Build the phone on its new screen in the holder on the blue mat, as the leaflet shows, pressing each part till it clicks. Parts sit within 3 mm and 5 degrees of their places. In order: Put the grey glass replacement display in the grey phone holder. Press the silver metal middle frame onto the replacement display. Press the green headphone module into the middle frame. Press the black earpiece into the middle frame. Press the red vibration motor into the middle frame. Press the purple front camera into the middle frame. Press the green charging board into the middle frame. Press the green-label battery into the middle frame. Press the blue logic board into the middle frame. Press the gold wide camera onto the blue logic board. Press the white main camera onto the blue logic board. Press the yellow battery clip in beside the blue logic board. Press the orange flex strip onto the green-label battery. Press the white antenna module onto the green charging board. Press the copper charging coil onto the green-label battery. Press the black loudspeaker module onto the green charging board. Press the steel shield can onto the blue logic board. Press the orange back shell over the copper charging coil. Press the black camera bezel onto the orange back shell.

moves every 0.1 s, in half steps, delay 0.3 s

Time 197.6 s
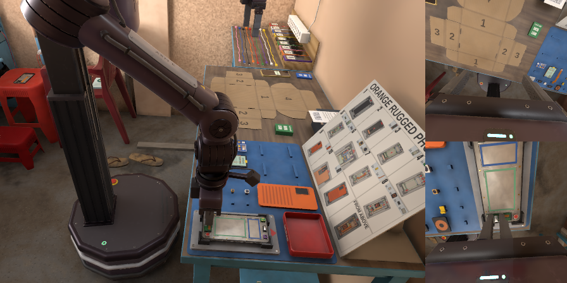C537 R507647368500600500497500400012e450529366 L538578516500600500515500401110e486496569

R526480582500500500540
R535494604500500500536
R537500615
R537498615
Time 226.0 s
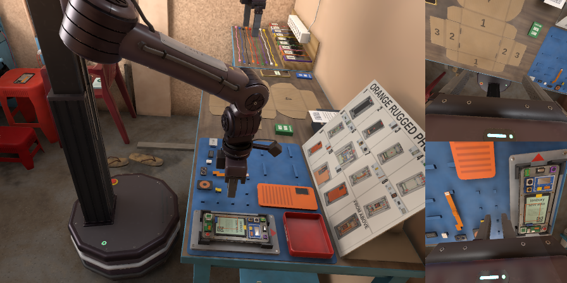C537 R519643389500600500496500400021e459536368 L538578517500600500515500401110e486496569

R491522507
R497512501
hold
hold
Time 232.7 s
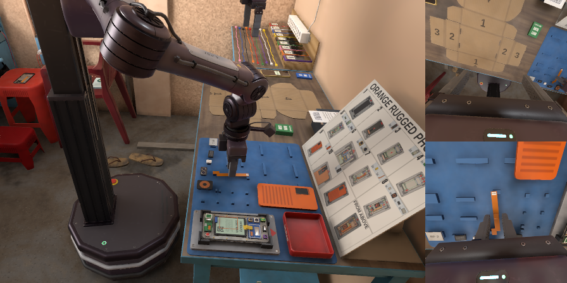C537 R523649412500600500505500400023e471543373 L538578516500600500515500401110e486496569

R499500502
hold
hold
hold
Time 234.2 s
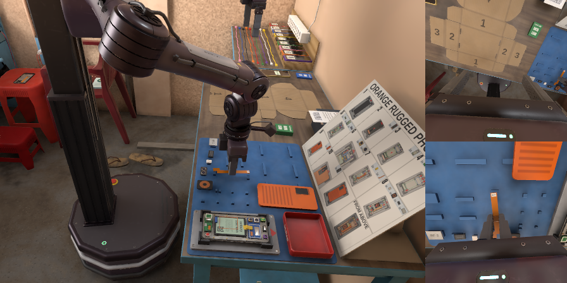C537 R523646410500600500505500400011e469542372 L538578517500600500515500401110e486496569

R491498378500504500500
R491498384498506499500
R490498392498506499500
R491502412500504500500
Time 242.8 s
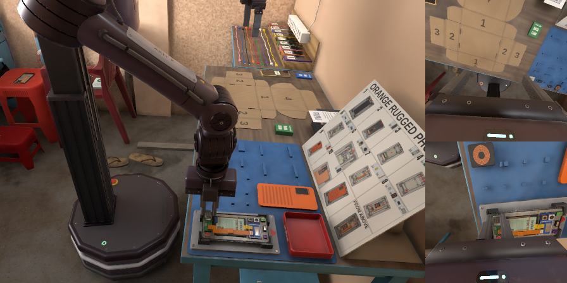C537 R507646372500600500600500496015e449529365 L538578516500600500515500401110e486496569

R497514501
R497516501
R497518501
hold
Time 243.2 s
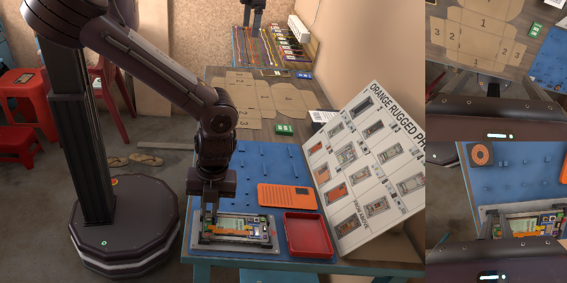C537 R507647372501600500600499496015e450530366 L538578517500600500515500401110e486496569

hold
R497508501
R497500501500498500510
R497500503500498500506
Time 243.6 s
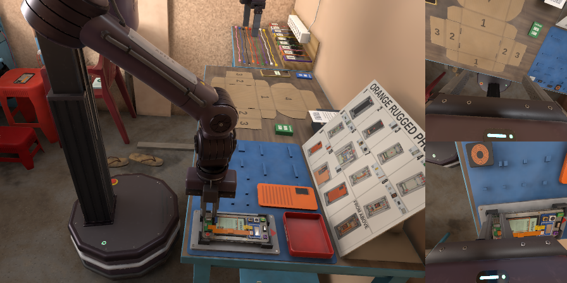C537 R507647372501600500600499495015e450530366 L538578517500600500515500401110e486496568

R497500503500500500500
hold
R497498501
hold
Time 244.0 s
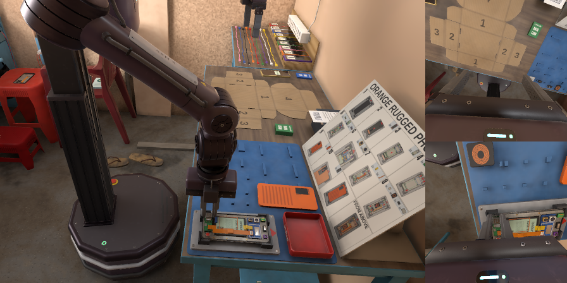C537 R507647372500600500600500496015e449530366 L538578516500600500515500401110e486496568

R497496501
R497486501
R496476505500504500524
R492476523500526500500
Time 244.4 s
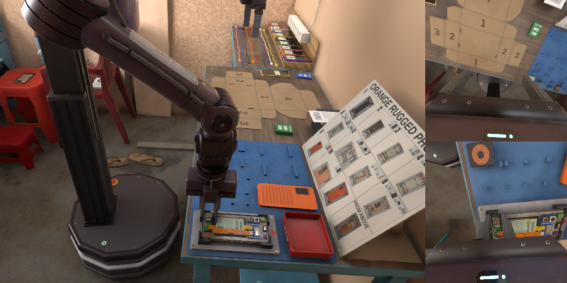C537 R507647372500600500600500496021e450530366 L538578516500600500515500401110e486496569

R489482543500550500500
R487490553500564500500
R487496555500574500500
R485500554500582500500
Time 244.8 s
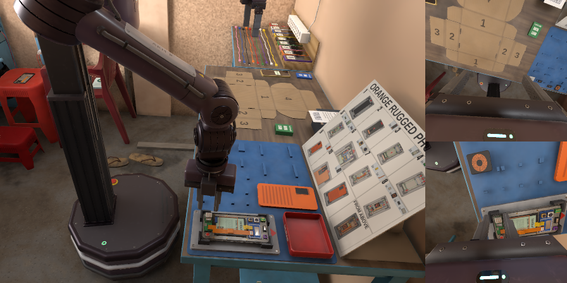C537 R506643376500600500598500482035e448528365 L538578516500600500515500401110e486496569

R485500554500588500500
R484498556500590500500
R486500557500586500500
R487510553500578500500
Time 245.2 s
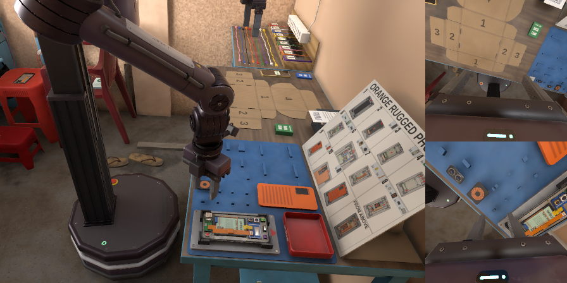C537 R503643387500600500572500431045e448528365 L538578517500600500515500401110e486496569

R488520545502568501500
R491526526502550501500
R495526509500534500500
R497516501
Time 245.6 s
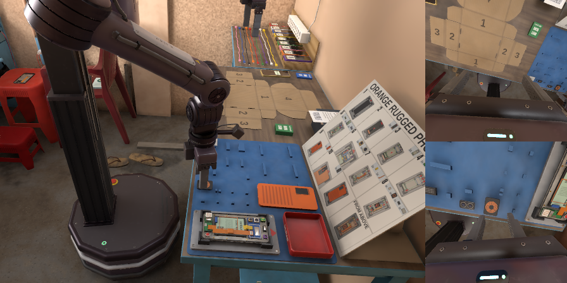C537 R501644399500600500518500402045e450530366 L538578517500600500515500401110e486496569

R497504501500504500500
hold
hold
R499504502
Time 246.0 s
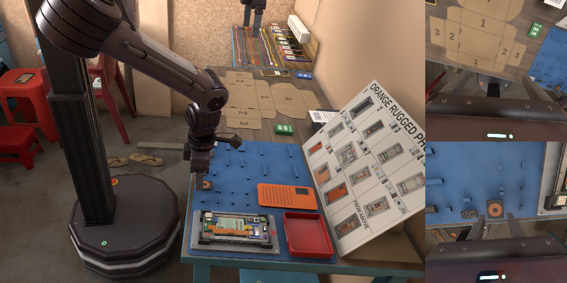C537 R500649401500600500497500400045e453533366 L538578516500600500515500401110e486496569

R499510502
R497510501
R497506501501500498485
hold
hold
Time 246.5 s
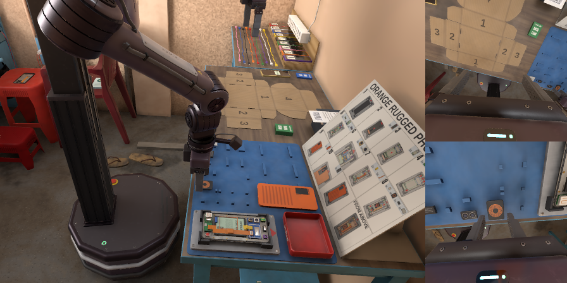C537 R500650401499600500496500400045e454534366 L538578517500600500515500401110e486496569

hold
hold
hold
R499496502500500500494
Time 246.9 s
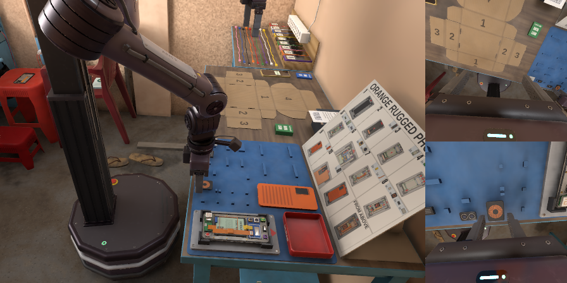C537 R500651401500600500496501400045e454534366 L538578516500600500515500401110e486496569

R497486501
R498474499
R505462485
R515454463
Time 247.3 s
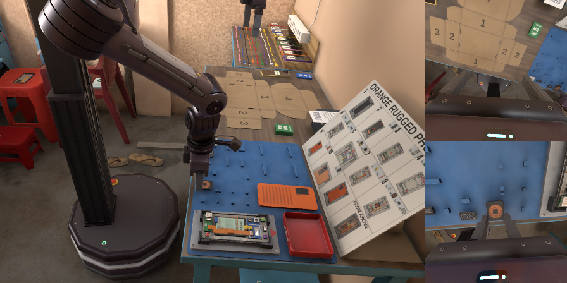C537 R500651401500600501496501400033e454534366 L538578516500600500515500401110e486496569

R527468431
R539486403
R544496397
R541498404498502499500
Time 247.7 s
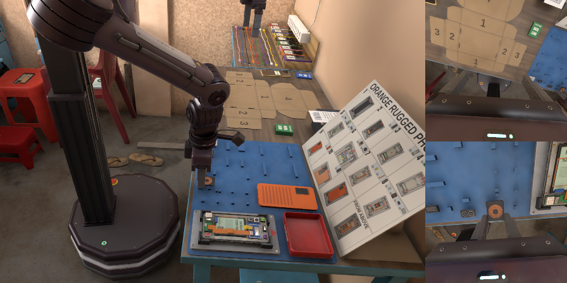C537 R502644397500600501496501400033e450530366 L538578517500600500515500401110e486496569

R533500420
R524504440498500499500
R512510466
R502516488
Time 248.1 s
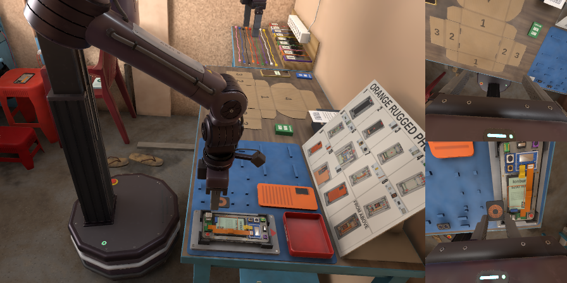C537 R511642375500600501496501400033e451530366 L538578516500600500515500401110e486496569

R498512499
hold
hold
R496500501
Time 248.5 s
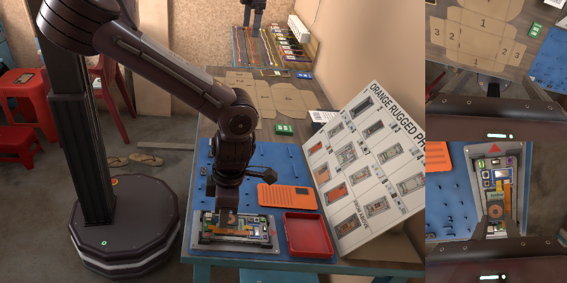C537 R515645366500600500496500400033e453532366 L538578516500600500515500401110e486496569

R496504501500498500500
R497504501
R499504502500500500510
R497502501500500500506
hold
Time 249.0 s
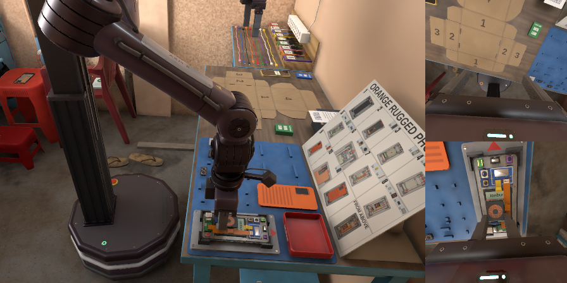C537 R515646366500600500496500400033e454533366 L538578516500600500515500401110e486496569

hold
R499496502
R499490504
R501484503
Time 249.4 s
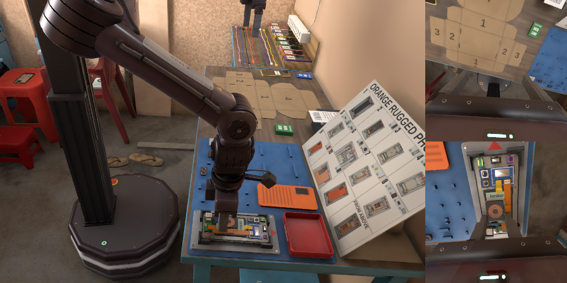C537 R515647366500600500497500400042e454533366 L538578517500600500515500401110e486496569

R513488500
R523496500
R516498502
R504498501
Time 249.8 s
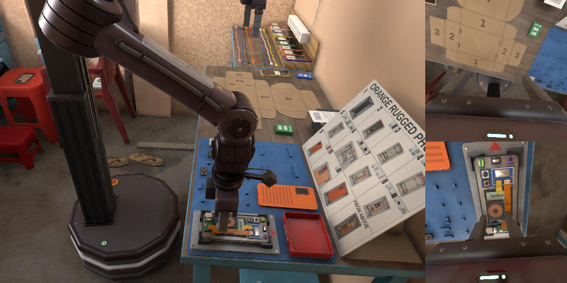C537 R515646366500600500497500400039e454533366 L538578516500600500515500401110e486496569

hold
R497498501500500500461
hold
hold
